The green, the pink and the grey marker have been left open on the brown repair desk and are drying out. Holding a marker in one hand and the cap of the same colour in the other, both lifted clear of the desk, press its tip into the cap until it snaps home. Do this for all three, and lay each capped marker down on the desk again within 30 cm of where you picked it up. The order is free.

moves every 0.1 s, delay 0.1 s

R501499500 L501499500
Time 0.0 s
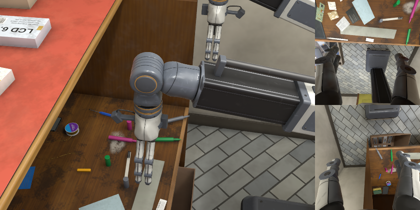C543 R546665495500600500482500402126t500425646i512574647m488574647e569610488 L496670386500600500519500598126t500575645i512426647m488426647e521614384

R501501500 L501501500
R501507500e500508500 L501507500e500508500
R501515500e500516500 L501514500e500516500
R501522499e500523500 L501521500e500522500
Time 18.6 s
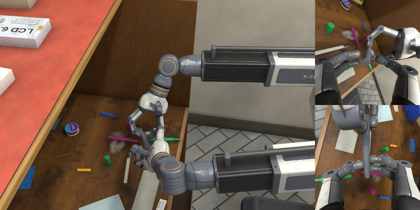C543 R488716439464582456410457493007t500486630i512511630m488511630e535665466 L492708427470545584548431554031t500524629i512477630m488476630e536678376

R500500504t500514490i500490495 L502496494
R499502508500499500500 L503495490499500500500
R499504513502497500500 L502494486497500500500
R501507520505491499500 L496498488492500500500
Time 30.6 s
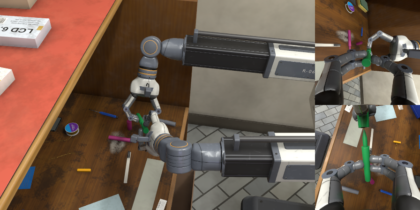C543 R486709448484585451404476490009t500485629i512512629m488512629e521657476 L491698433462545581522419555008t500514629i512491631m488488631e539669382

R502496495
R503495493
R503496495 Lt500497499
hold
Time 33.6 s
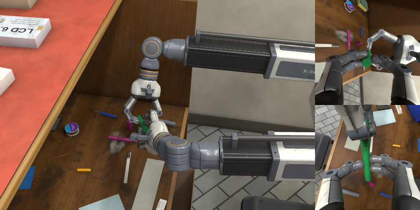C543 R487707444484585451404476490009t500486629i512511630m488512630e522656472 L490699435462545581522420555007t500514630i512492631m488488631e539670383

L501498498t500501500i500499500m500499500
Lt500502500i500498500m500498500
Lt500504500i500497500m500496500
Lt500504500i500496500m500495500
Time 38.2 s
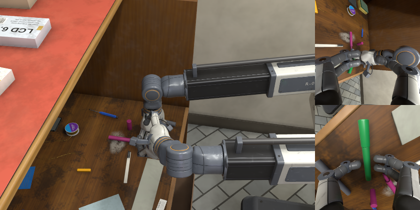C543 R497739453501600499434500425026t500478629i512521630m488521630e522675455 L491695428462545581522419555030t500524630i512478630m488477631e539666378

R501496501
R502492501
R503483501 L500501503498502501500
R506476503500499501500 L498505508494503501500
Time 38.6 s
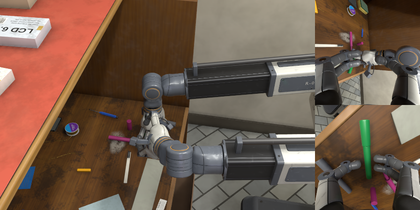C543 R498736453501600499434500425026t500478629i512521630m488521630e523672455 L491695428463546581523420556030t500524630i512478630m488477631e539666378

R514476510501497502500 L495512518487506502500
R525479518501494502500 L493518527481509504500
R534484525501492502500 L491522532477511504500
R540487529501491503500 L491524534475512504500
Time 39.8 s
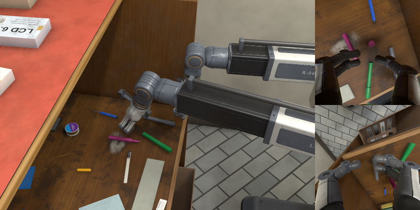C543 R525723473492600501453497412026t500478629i512521630m488521630e555662470 L479725464477594525562495578030t500524630i512478630m488477631e516667438

L499504506
L501500502498501501500
hold
hold
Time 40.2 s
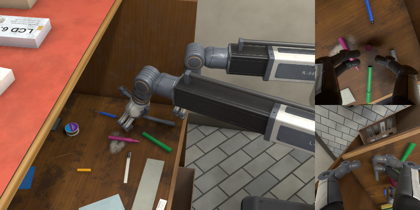C543 R525723473492600501453497412026t500478629i512521630m488521630e555662470 L479726466476595520565500576030t500524630i512478630m488477631e516668442

hold
R501498500
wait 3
L499502501
L497506503
L495512506
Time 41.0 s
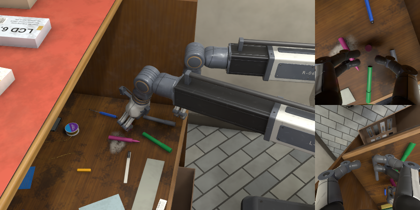C543 R525723473492600501453497412026t500478629i512521630m488521630e555662471 L479727466476595520564500577030t500524630i512478630m488477631e515669442

L494515507501499500500
L495514506
L496512504500500500500
L498507503
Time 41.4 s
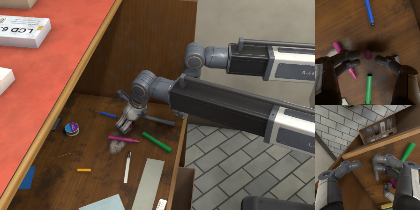C543 R525723473492600501453497412026t500478629i512521630m488521630e555662470 L476734469476595521564499577030t500524630i512478630m488477631e512674444

L499502501
L500500500
hold
L501498500
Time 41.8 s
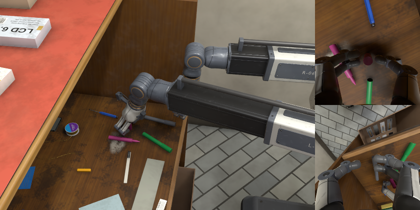C543 R525723473492600501453497412026t500478629i512521630m488521630e555662471 L475736470476595520564500577030t500524630i512478630m488477631e512676445

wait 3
Lt500494499i500505500m500505500
hold
Lt500495500i500505500m500505500
Lt500497500i500505500m500505500
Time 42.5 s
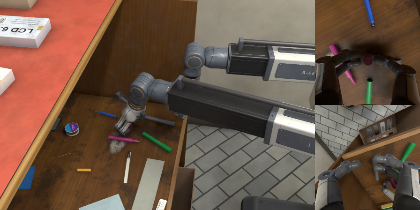C543 R525723473492600501453497412026t500478629i512521630m488521630e555662471 L475735470476595520564500577021t500519629i512481630m488481631e512675445

Li500505500m500505500
Lt500498500i500505500m500505500
Lt500497500i500505500m500505500
Lt500496500
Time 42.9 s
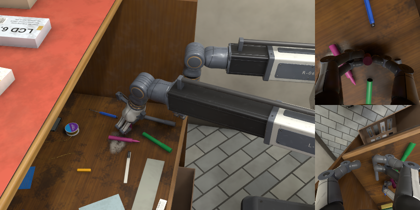C543 R525723473492600501453497412026t500478629i512521630m488521630e555662471 L475735470476595520564500577013t500517629i512487630m488487631e512675445

Lt500501500i500500501m500501500
Lt500496497i500504498m500504498
Lt500490494i500508495m500508495
Lt500488493i500510494m500510494
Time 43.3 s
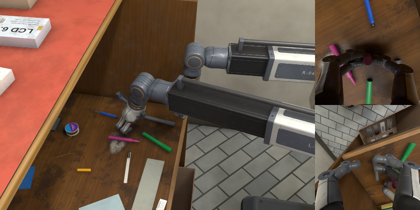C543 R525723473492600501453497412026t500478629i512521630m488521630e555662471 L475735470476595520564500577009t500515629i512489631m488489630e512675445

L501497500t500490494m500509495
L501493500t500489494i500509496m500510495
L502484498501500500500i500508496
L503474496502500500500t500490495m500509495
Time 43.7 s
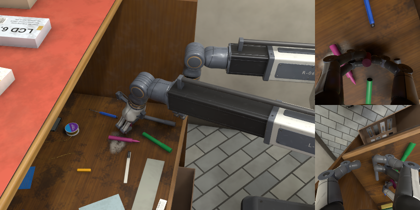C543 R525723473492600501453497412026t500478629i512521630m488521630e555662471 L475734470476595520564500577008t500514629i512490630m488489631e512673445

L504470490506499499500t500491495i500507496
L507470482512497497500t500492496i500507497m500508495
R497499498500499500500 L510472473518496495500t500493496i500506497
R489500495500498501500 L512474469522496495500m500507496
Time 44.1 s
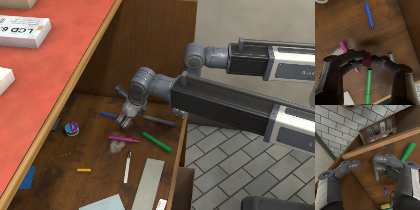C543 R524723473492600501453497412026t500478629i512521630m488521630e554662470 L478722464478592532562488578008t500514629i512490630m488489631e514665431

R477501490500496502500 L513476467523496495500t500494497
R464503486501493502500 L513477466523496494500i500505498
R454504483501492503500 L513476466524496494500
R450504481501492503500 L513476466524496494500
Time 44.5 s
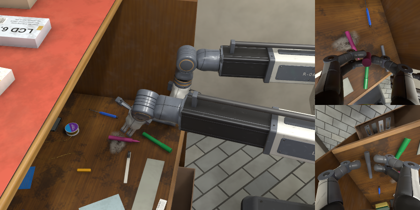C543 R512724469490599501460497408026t500478629i512521630m488521630e541663466 L483711451482578560555458572008t500514629i512490630m488489631e519664405

R450504480501491504500 L514476466524496494500
R449504480500491504500 L513477467524496495500m500506496
R450504481500491504500 L512480473520497495500
R451504482501491504500 L509486480514498496500t500495497
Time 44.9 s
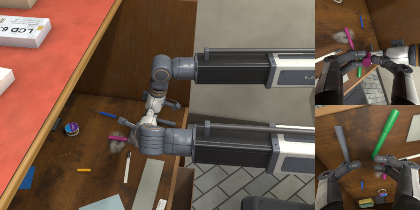C543 R493727461486599500471496404026t500478629i512521630m488521630e527665461 L488702439483558580547434558008t500514629i512489631m488490631e524667387

R459503484501493504500 L505491489509498498500
R470501488500495503500 L503495495
R483500493500497502500
R493499497500498501500
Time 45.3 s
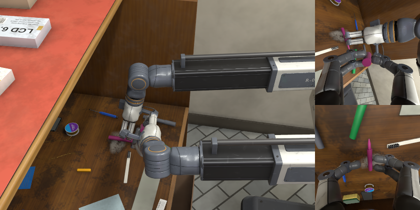C543 R474729454482598499482496402026t500478629i512521630m488521630e510667455 L490698433482546587543424549008t500515629i512490630m488490630e527669379

hold
hold
hold
hold
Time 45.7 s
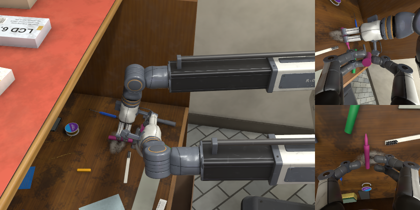C543 R473729453481598499483496401026t500478629i512521630m488521630e510667455 L490698433482546587543424549008t500515629i512490630m488490630e526669379

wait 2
R501503500
R501508500500501500500
R502515500
R502519499500501500500
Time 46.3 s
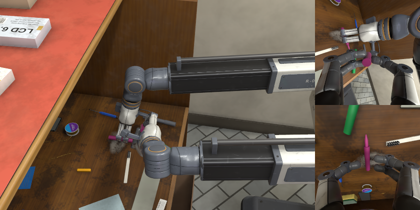C543 R473733454481598499482496402026t500478629i512521630m488521630e510670455 L490698433482546587543424549008t500515629i512490630m488490630e526669379

R501518499
R501515500
R501509500
R501503500
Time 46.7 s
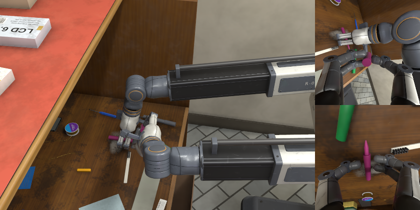C543 R473739453481598499482496402026t500478629i512520630m488521630e510676455 L490698433482546587543424549008t500515629i512490630m488490630e526669379

R501501500i500501501
hold
Ri500501502
hold
Rt500504501i500498502m500496501
Rt500505500i500496501
Rm500495500
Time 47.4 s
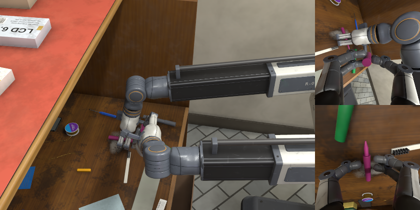C543 R473740453481598499482496402023t500480629i512520630m488519631e510676455 L490698433482546587543424549008t500515629i512490630m488490630e526669379

Rt500503500i500496501m500494500
Rt500503500i500496501
Ri500496501m500495499
Rt500503500i500496501m500494499 Lt500494498i500506497
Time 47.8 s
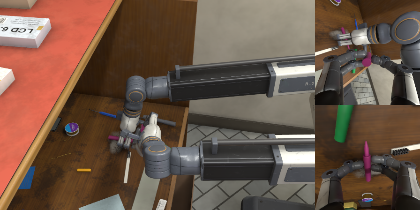C543 R473740453481598499482496402013t500484629i512515629m488513631e510676455 L490698433482546587543424549008t500515629i512490630m488490630e526669379

Rt500499500i500501501m500499499
Rt500505497i500497499m500496498
Rt500510494i500493497m500492495
R501500501t500514491i500490495m500489493
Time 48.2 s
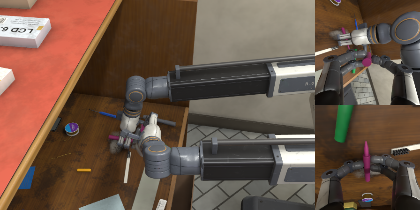C543 R473740453481598499482496402010t500485628i512513629m488512630e510676455 L490698433482546587543424549008t500515629i512490630m488490630e526669379

R501496501t500512493i500491496m500489494
R501491501t500510495i500492497m500490496 Lt500497499i500504498m500504498
R501482501499502500500
R502473501497505499500i500491496m500490495
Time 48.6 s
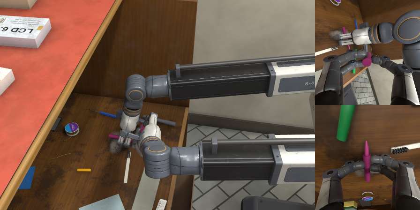C543 R473736454481598499481495402009t500486628i512513629m488511631e510674455 L490698433482546587543424549008t500515630i512490631m488490631e526669379

R505470503494512499500t500511494i500490495m500489494
R507472505490519499500
R509475507487525498500t500513493i500489495m500488494
R510476508485528498500 L500499501
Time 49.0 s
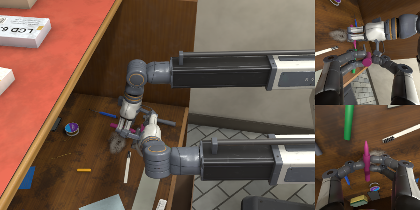C543 R476725455482598491456484412008t500486629i512512630m488511631e512664461 L490698433482546587543424549008t500515630i512490631m488490631e526669379

R510476507484529498500 L500499504501499501500
R510476508484529498500t500514491i500488493m500487492 L500499508503497502500
R510477507484528498500 L499500517507493505500
R511478507484528498500 L497501523510490507500
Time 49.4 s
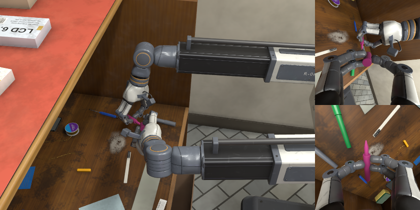C543 R479715458478595476423468444008t500486629i512512630m488511631e518657471 L489698437476541588544423547008t500515630i512490631m488490631e529672382

R510478507485528498500 L497501521509490506500
R510479507486526499500 L498500515506493504500i500505497
R508484505489520499500 L500499507503496502500i500504498m500503498
R505489503493513499500 L501499502
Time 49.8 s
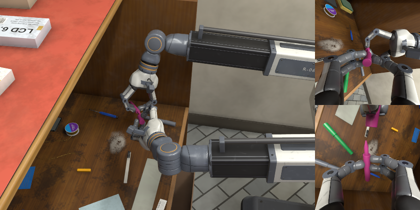C543 R483708460471590468409463479008t500486629i512512630m488511631e525654476 L488699444465531589544422544008t500515630i512490630m488490631e534677387

R502493501497507500500
R502497500499502500500
hold
R501499500
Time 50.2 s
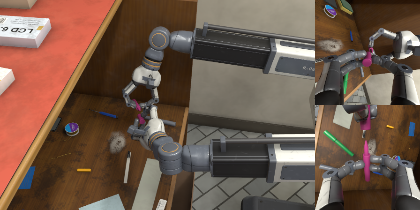C543 R483706461469589467408463489008t500486629i512512630m488511631e528653478 L488699444465530588543422544008t500515630i512490630m488490631e534677387

hold
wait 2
R501498498 L502496502498500500500
R502497497 L503493505496499500500
R502496496 L504491506494499499500
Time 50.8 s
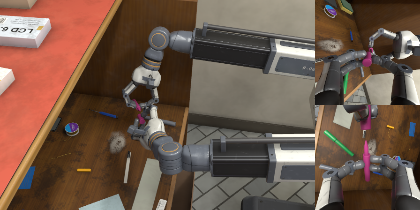C543 R483706460469589467408463489008t500486629i512512630m488511631e528652478 L488698445465532588543422546008t500515630i512490630m488490631e535675388

R502496496 L504491505494499499500
hold
L501497501499499500500
hold
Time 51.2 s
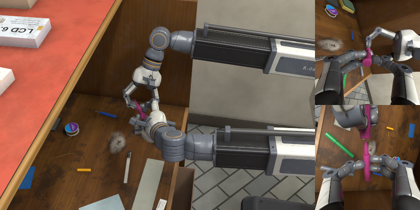C543 R484705459469589467408463489008t500486629i512512630m488511631e528652477 L489696446464538585542425551008t500515630i512490630m488490631e536671391

Rt500513492i500488492
hold
hold
Rt500512493i500490494m500488493
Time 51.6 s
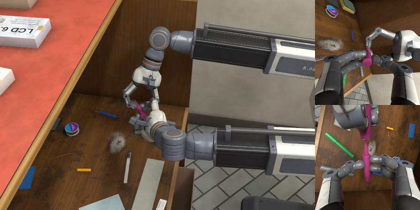C543 R484705459469589467408463489008t500486629i512511629m488511631e528652477 L489696446463538585541425552008t500515630i512490630m488490631e536671391

Rt500509495i500492496m500491495
hold
hold
R501498499t500510495 L501500499
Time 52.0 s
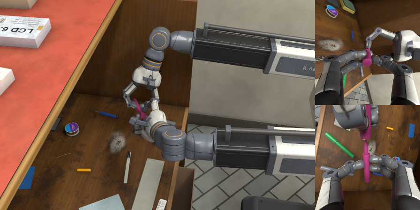C543 R484705459469589467408463489008t500486629i512511629m488510631e528652477 L489696446463538585541425552008t500515630i512490630m488490631e536671391

L500501499501501500500
L500502498502501500500
R501499499 L500501498
L501500499501500501500
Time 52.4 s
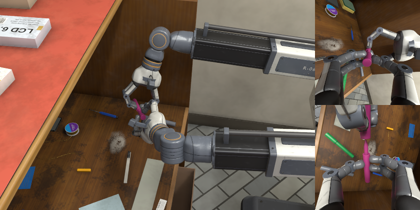C543 R484705459469589467408463489008t500486630i512511629m488510631e528652476 L488697446464537586542424550008t500515630i512490630m488490631e535673390

hold
L501499500
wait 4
R502497499
R502496498
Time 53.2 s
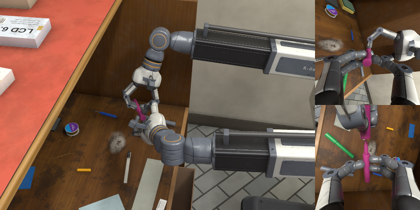C543 R484705459469589467408463489008t500486630i512511629m488510631e528652476 L488697446464536586542424550008t500515630i512490630m488490631e536673390

R503495495
R503495493
R502497494
R501498498
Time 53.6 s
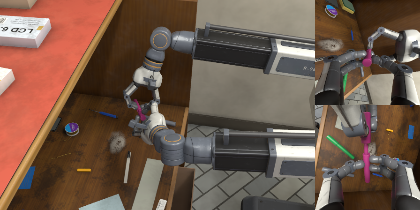C543 R485704457469589467408463489008t500486630i512511629m488510631e529651474 L488697446464536586542424549008t500515630i512490630m488490631e536673390

hold
hold
Lt500494496i500506496m500504497
R501498499 L501499501t500490494i500508495m500507496
